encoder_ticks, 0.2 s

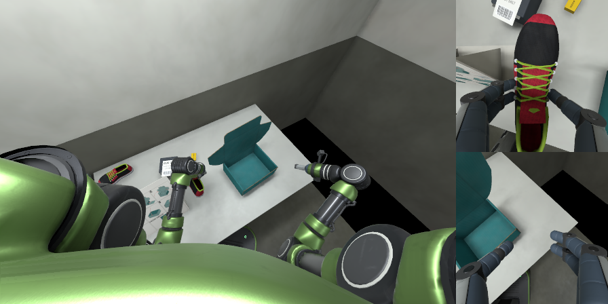R joints 30 -5 123 53 -109 66, 477 -308 1102, 53 3 -85, 7 -100 1, 59, tips 0 -39 145, 12 37 147, -12 37 146. L joints 5 -21 123 17 -83 123, 354 250 982, -8 27 -96, 63 -73 -26, 48, tips 0 33 144, 12 -33 147, -12 -32 146. Torso joints 799. Base. Camera 98 11 1788, 49 9 -86, 18 -98 0
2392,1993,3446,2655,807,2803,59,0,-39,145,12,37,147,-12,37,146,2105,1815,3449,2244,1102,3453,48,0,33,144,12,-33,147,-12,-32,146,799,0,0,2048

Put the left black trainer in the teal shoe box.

2391,1994,3444,2654,808,2803,59,0,-39,145,12,38,147,-12,37,146,1930,1754,3508,2246,1095,3451,33,0,8,137,12,-10,141,-12,-11,140,799,0,0,2048
